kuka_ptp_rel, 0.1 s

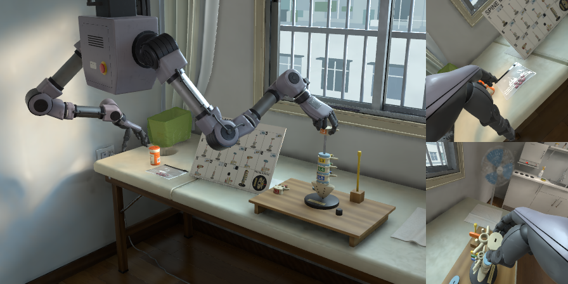R joints 19 28 101 -4 -93 83, 545 -513 347, 37 7 -93, 19 -98 0, 37, tips 16 20 124, 23 72 125, 5 72 125, -12 43 56, -28 41 51. L joints -53 13 133 0 -43 13, 200 305 145, 0 0 -100, -100 0 0, 96, tips 15 12 123, 26 -105 124, 5 -106 125, -16 -106 122, -40 -102 103. Torso joints 470. Base. Camera -850 -1684 866, 57 76 -30, 80 -61 -1

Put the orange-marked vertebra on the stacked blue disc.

R: PTP_REL {A1 -0.14, A2 0.08, A3 -0.28, A4 0.06, A5 0.40, A6 0.10}
R: GRIP(22.4)
L: PTP_REL {A1 0.01, A2 -0.08, A3 0.01, A4 0.01, A5 -0.01, A6 -0.08}
